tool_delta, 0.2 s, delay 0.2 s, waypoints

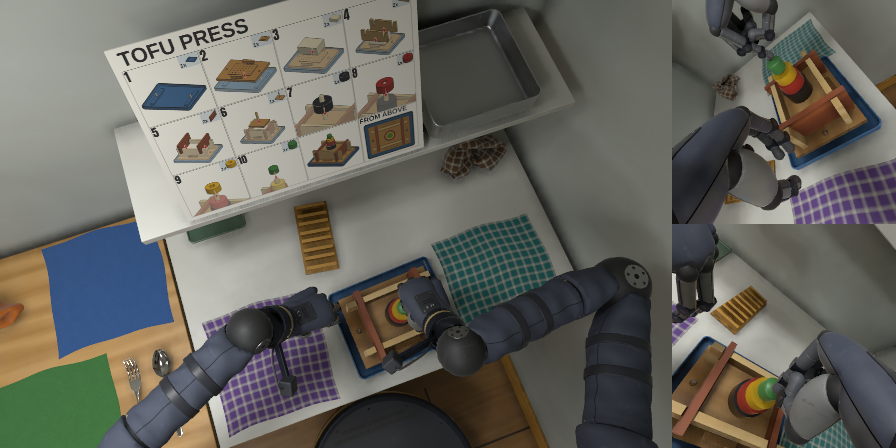R 144 983 139, 0 100 0, -33 0 94, 0, tips 21 44 80, 17 47 124, 6 43 74, -10 40 66, -22 39 60. L -29 1017 111, 0 100 0, -90 0 -44, 26, tips 15 -27 124, 24 -67 126, 7 -67 125, -10 -40 66, -22 -39 59. Base. Camera 1180, 1 96 30, 100 -1 0

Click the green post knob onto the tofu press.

R501502492500499500500t500500500i499507502m500500501r500500500l500500501 L499500501500500500499t500500500i500500500m500500500r500499499l500500500 B499500500
